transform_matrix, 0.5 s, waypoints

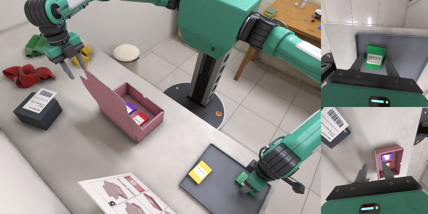R 754 -167 224, -7 21 -97, -100 4 8, 44. L 607 517 21, 0 0 -100, 99 -15 0, 62. Base. Camera 1008 375 737, -51 -34 -79, -63 78 6
right matrix: -0.057 -0.996 -0.074 0.754 -0.976 0.040 0.212 -0.167 -0.208 0.084 -0.974 0.224; gripper: 0.044
left matrix: 0.151 0.989 -0.004 0.607 0.989 -0.151 -0.004 0.517 -0.005 -0.003 -1.000 0.021; gripper: 0.062
base: 0.000 0.000 0.000

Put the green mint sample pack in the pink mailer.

right matrix: -0.057 -0.996 -0.074 0.754 -0.976 0.040 0.212 -0.167 -0.208 0.084 -0.975 0.224
left matrix: 0.151 0.989 -0.003 0.607 0.989 -0.151 -0.004 0.518 -0.005 -0.002 -1.000 0.020; gripper: 0.044
